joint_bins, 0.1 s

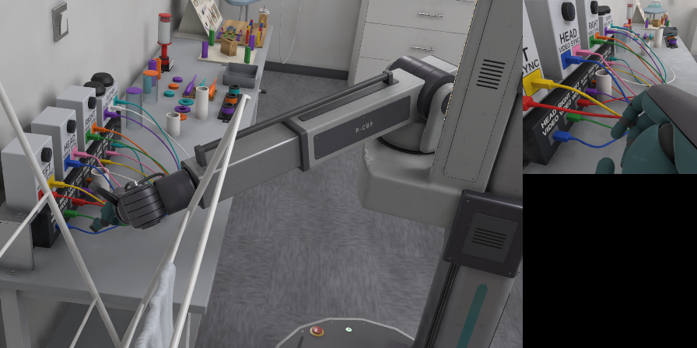R joints -49 76 206 -56 -84 153, 647 402 125, 64 4 -77, 15 -99 8, 8, tips 17 28 104, 18 67 105, 6 36 87, -9 31 78, -18 32 70. Torso joints 701. Base. Camera 51 1366 874, 22 -85 -48, -95 -30 10

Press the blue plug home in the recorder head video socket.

130 124 133 127 132 130 22 128 128 128 128 128 128 128 128 128 128 128 128 128 128 128 128 128 128 128
